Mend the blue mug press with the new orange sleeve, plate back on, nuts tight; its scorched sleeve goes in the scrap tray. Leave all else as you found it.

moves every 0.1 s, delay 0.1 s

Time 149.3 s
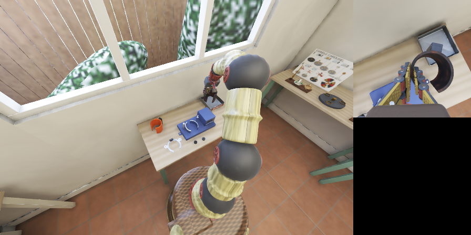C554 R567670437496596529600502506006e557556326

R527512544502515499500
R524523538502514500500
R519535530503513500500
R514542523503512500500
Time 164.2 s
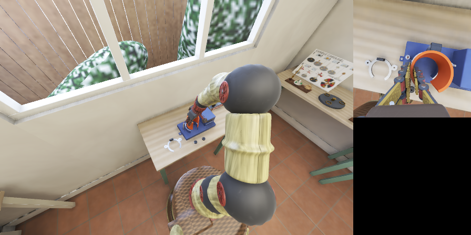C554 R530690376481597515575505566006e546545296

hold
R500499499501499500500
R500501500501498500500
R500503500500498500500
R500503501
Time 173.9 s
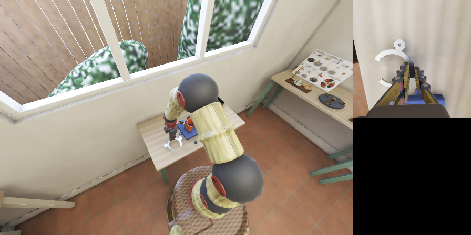C554 R499715359500600500450499587011e524557308

R510441508499496499500
R512444511499496499500
R515449514
R522461521
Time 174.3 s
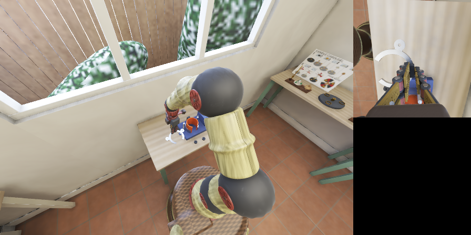C554 R502692363500600501445499584011e531546297

R529473529500501500500
R536486536500503500500
R540494540500505499500
R542498542500504499500
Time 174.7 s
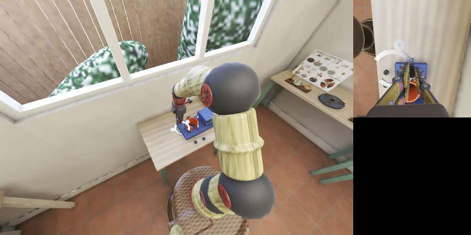C554 R513681375499600500446500584011e536544298

R541499540501503499500
R535499533501503499500
R526500524
R515504513
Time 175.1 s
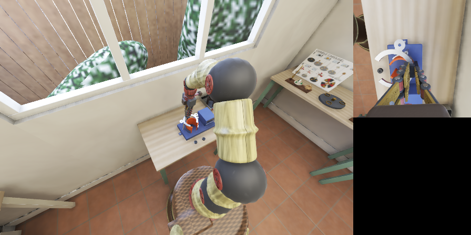C554 R528681390499600499451500587011e540548308

R506508505
R501510501
R500510500
R500508499
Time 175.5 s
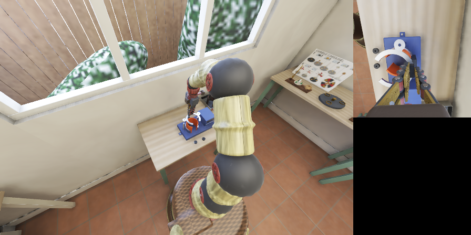C554 R532684395500600500451500587011e541550312

R500505499
R500502499
hold
hold
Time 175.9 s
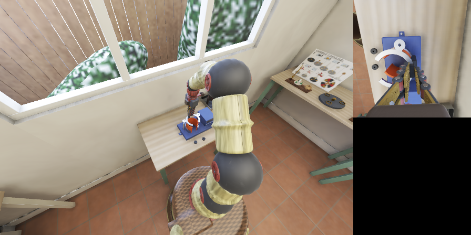C554 R532688395500600500451500587011e541551314

hold
hold
hold
R499498498
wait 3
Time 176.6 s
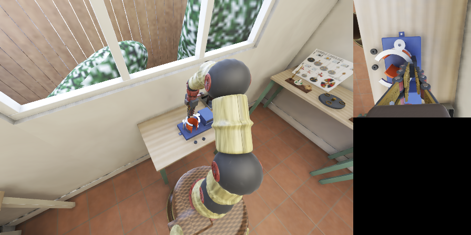C554 R532688395500600500451500587011e541551314

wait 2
R500500499501501500500
R500502499
R500503498
R500503498
R500504499
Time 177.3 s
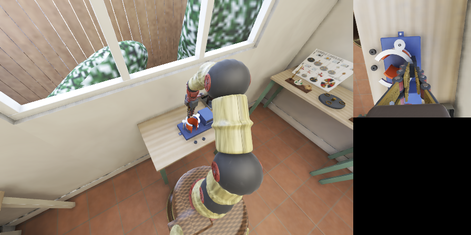C554 R532689395500600501452499588011e541552314

R500504499
R500504499
R500503499
R501503499
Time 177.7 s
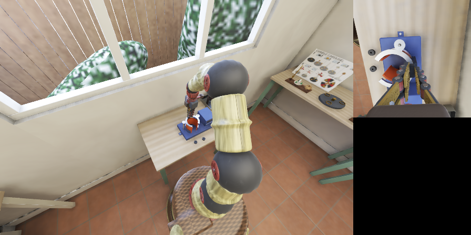C554 R532692395500600501452499588011e541553315

R501503499
R500503499
R500503499
R500502499
